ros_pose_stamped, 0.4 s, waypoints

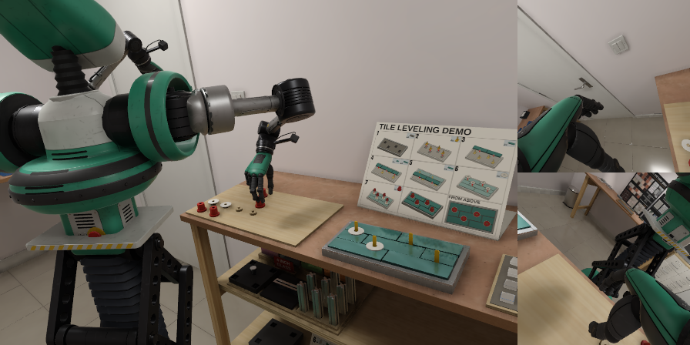R 349 -322 957, -4 -1 -100, -94 33 3, 54, tips 15 12 125, 24 82 126, 6 81 125, -10 40 66, -21 39 60. L 548 60 1295, 0 0 -100, -100 0 0, 96, tips 15 12 123, 21 -106 124, 4 -106 125, -13 -107 122, -28 -104 102. Base. Camera -705 -555 1412, 92 21 -33, 18 -97 -13
right_pose: {position: {x: 0.3493, y: -0.3220, z: 0.9567}, orientation: {x: 0.578, y: -0.816, z: -0.008, w: 0.017}}
right_gripper: {position: 0.0544}
right_thumb: {thumb_x: 0.0150, thumb_y: 0.0121, thumb_z: 0.1246}
right_index: {index_x: 0.0240, index_y: 0.0816, index_z: 0.1257}
right_middle: {middle_x: 0.0061, middle_y: 0.0814, middle_z: 0.1253}
right_ring: {ring_x: -0.0098, ring_y: 0.0403, ring_z: 0.0664}
right_little: {little_x: -0.0208, little_y: 0.0391, little_z: 0.0596}
left_pose: {position: {x: 0.5481, y: 0.0605, z: 1.2946}, orientation: {x: 0.707, y: -0.707, z: 0.000, w: 0.000}}
left_gripper: {position: 0.0960}
left_thumb: {thumb_x: 0.0151, thumb_y: 0.0120, thumb_z: 0.1231}
left_index: {index_x: 0.0211, index_y: -0.1057, index_z: 0.1242}
left_middle: {middle_x: 0.0040, middle_y: -0.1062, middle_z: 0.1253}
left_ring: {ring_x: -0.0125, ring_y: -0.1069, ring_z: 0.1215}
left_little: {little_x: -0.0281, little_y: -0.1044, little_z: 0.1022}
base: {forward: 0.0000, left: 0.0000, turn_left: 0.000}

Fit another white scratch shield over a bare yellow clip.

right_pose: {position: {x: 0.4252, y: -0.2089, z: 0.9550}, orientation: {x: 0.365, y: -0.931, z: -0.015, w: 0.007}}
right_thumb: {thumb_x: 0.0149, thumb_y: 0.0119, thumb_z: 0.1246}
right_index: {index_x: 0.0239, index_y: 0.0816, index_z: 0.1258}
right_middle: {middle_x: 0.0061, middle_y: 0.0816, middle_z: 0.1253}
right_ring: {ring_x: -0.0097, ring_y: 0.0404, ring_z: 0.0668}
right_little: {little_x: -0.0211, little_y: 0.0391, little_z: 0.0591}
left_pose: {position: {x: 0.5481, y: 0.0605, z: 1.2947}, orientation: {x: 0.707, y: -0.707, z: 0.000, w: 0.001}}
base: {forward: 0.0002, left: 0.0001, turn_left: 0.000}
